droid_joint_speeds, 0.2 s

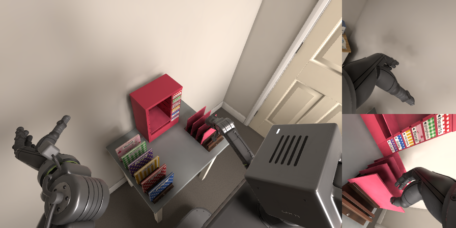R joints -10 12 13 115 -2 -66 -14, 428 -386 161, 0 -42 -91, 100 0 1, 27, tips 12 19 104, 20 59 106, 5 58 105, -8 34 56, -18 33 50. L joints -35 105 75 131 57 -74 161, 491 272 731, 86 -50 -12, -47 -86 21, 81, tips 13 10 103, 18 -89 104, 3 -89 105, -11 -90 102, -24 -88 86. Torso joints 853. Base. Camera 153 225 1076, 43 -42 -80, -66 -75 4

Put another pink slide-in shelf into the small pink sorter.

[-0.06, 0.13, -0.16, -0.24, -0.06, 0.24, 0.24, 0.76, 0.000, 0.007, 0.000, 0.000, -0.016, 0.000, 0.000, -0.011, 0.000, 0.000, 0.000, 0.000, 0.000, 0.000, 0.000, 0.00, -0.01, 0.00, 0.00, 0.00, 0.00, 0.00, 0.00, 0.000, 0.000, 0.000, 0.000, 0.000, 0.000, 0.000, 0.000, 0.000, 0.000, 0.000, 0.000, 0.000, 0.000, 0.000, 0.002, 0.000, 0.000, 0.00]
